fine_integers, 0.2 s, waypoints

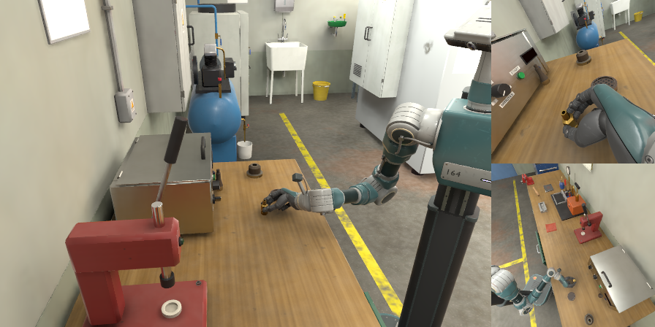R 229 -543 29, 46 -70 -55, -84 -54 -1, 16, tips 15 29 124, 23 61 125, 6 60 125, -10 40 62, -21 39 56. Camera 1119 14 709, -73 -53 -44, -58 81 -1
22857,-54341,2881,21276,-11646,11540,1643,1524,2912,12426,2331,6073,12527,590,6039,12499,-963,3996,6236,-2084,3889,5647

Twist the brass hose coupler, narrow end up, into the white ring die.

22932,-54379,3038,21277,-11647,11537,176,1732,4889,11792,2185,4976,12232,588,4960,12113,-963,3996,5936,-1995,3889,5449
